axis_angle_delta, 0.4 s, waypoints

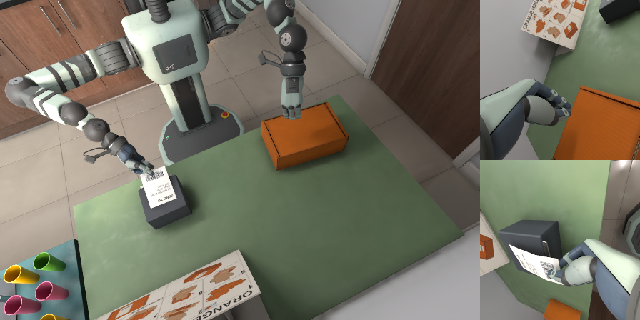R 541 -224 88, 82 58 0, 0 0 -100, 0, tips 13 32 105, 14 41 105, 5 37 59, -8 34 53. L 596 205 175, 5 7 -100, -86 50 -1, 0, tips 12 -35 104, 18 -43 105, 3 -41 105, -11 -42 102. Base. Camera 1043 -88 821, -50 14 -86, 41 91 -9

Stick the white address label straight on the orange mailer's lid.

right position: -0.6 3.6 5.0; rotation: 0.12 0.12 -0.99 0.1; gripper: 0.2; thumb: 0.0 0.4 -0.1; index: 0.0 0.0 0.0; middle: 0.0 0.0 0.1; ring: 0.0 0.0 0.1
left position: 0.0 0.1 0.0; thumb: 0.1 -0.3 -0.1; index: -0.1 0.2 -0.1; middle: 0.0 0.1 0.0; ring: 0.0 0.0 0.0
base: 0.0 0.0 0.0
